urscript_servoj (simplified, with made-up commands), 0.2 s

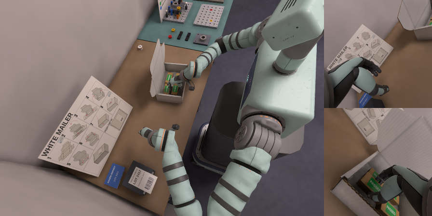R joints 39 29 -54 119 49 -111 97, 416 -45 51, 4 0 -100, 98 17 3, 29, tips 13 18 104, 18 59 105, 3 59 106. L joints 18 79 -15 134 76 -78 69, 408 295 162, 5 -1 -100, -98 17 -5, 37, tips 13 -14 104, 18 -64 105, 3 -64 105. Torso joints 305. Base. Camera 198 448 896, 26 -37 -89, -92 -37 -12
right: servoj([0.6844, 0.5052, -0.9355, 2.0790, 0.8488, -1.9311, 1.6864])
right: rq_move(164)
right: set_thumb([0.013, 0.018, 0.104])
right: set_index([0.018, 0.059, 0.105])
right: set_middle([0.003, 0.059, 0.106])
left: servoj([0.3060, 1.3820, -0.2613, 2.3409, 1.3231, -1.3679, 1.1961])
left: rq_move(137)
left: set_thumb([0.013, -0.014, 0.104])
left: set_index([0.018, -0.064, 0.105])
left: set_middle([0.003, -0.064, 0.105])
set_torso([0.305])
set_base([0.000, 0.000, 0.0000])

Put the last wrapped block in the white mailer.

right: servoj([0.6601, 0.5133, -0.9653, 2.0462, 0.7781, -1.8456, 1.6570])
right: rq_move(212)
right: set_thumb([0.014, 0.038, 0.098])
right: set_index([0.017, 0.046, 0.101])
right: set_middle([0.003, 0.052, 0.103])
left: servoj([0.3024, 1.3822, -0.2592, 2.3390, 1.3226, -1.3639, 1.1923])
left: rq_move(136)
left: set_thumb([0.013, -0.015, 0.104])
left: set_index([0.018, -0.063, 0.105])
set_base([0.000, 0.000, -0.0003])
